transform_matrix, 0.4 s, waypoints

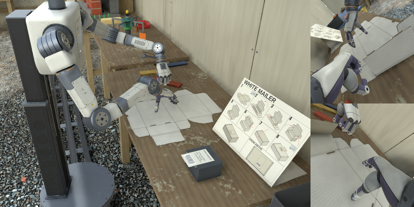R 531 27 43, 8 8 -99, 79 60 12, 96, tips 15 -12 123, 21 106 124, 4 106 125, -13 107 122, -28 104 102. L 530 231 55, -1 0 -100, -23 97 0, 7, tips 16 -17 107, 20 -35 72, 6 -44 75, -10 -40 66, -22 -39 59. Base. Camera 386 -1334 883, 6 85 -52, 100 -6 1
right matrix: -0.607 0.790 0.084 0.531 0.795 0.602 0.082 0.027 0.015 0.116 -0.993 0.043; gripper: 0.096; thumb: 0.015 -0.012 0.123; index: 0.021 0.106 0.124; middle: 0.004 0.106 0.125; ring: -0.013 0.107 0.122; little: -0.028 0.104 0.102
left matrix: -0.973 -0.231 -0.011 0.530 -0.231 0.973 -0.004 0.231 0.011 -0.001 -1.000 0.055; gripper: 0.007; thumb: 0.016 -0.017 0.107; index: 0.020 -0.035 0.072; middle: 0.006 -0.044 0.075; ring: -0.010 -0.040 0.066; little: -0.022 -0.039 0.059
base: 0.000 0.000 0.000

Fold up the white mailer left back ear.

right matrix: -0.555 0.832 0.006 0.535 0.832 0.555 0.003 0.002 0.000 0.007 -1.000 0.037; middle: 0.004 0.106 0.126
left matrix: -0.971 -0.239 -0.003 0.534 -0.239 0.971 -0.002 0.235 0.003 -0.001 -1.000 0.017; gripper: 0.008; little: -0.021 -0.040 0.059
